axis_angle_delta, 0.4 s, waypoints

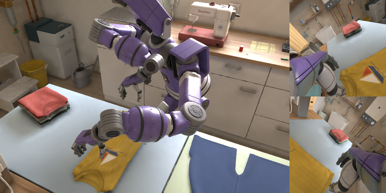R 310 88 143, 0 0 -100, 63 -78 0, 59, tips 15 10 124, 21 84 125, 4 84 125, -12 85 122. L 592 289 143, 0 0 -100, -58 81 0, 60, tips 15 -9 124, 21 -84 125, 4 -84 125, -12 -85 121. Base. Camera 751 883 850, -43 -66 -61, -84 55 0

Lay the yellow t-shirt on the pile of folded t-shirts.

right position: 5.0 -0.8 -0.7; rotation: 0.01 0.00 1.00 26.7; gripper: 6.0; thumb: 0.0 0.0 0.0; index: 0.0 0.0 0.0; middle: 0.0 0.0 0.0; ring: 0.0 0.0 0.0
left position: -6.1 1.8 -0.7; rotation: 0.00 0.00 1.00 16.9; gripper: 6.0; thumb: 0.0 0.0 0.0; index: 0.0 0.0 0.0; middle: 0.0 0.0 0.0; ring: 0.0 0.0 0.0
base: 0.0 0.0 0.0
